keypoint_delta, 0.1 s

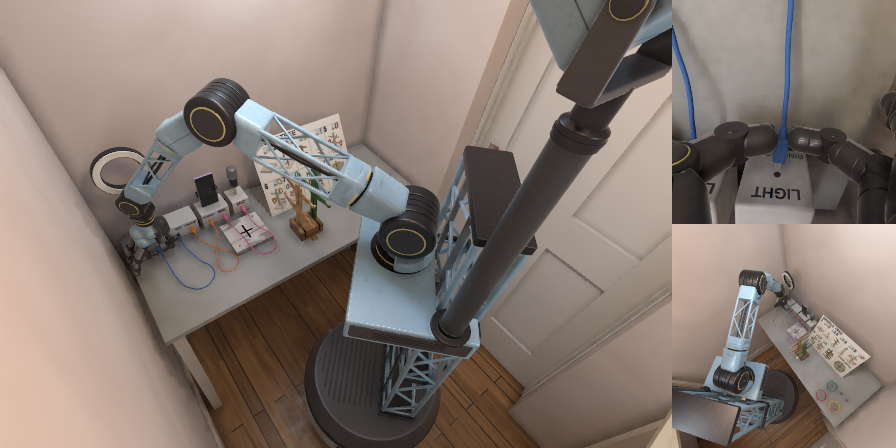R -547 1064 781, -4 100 5, -77 0 -64, 7, tips 0 -17 157, 30 94 177, 0 13 160, -30 94 177. Camera 1902, 5 74 67, 100 -7 0

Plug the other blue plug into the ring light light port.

R497500505494501494504500502t500506497i500500500m500490495r500499500
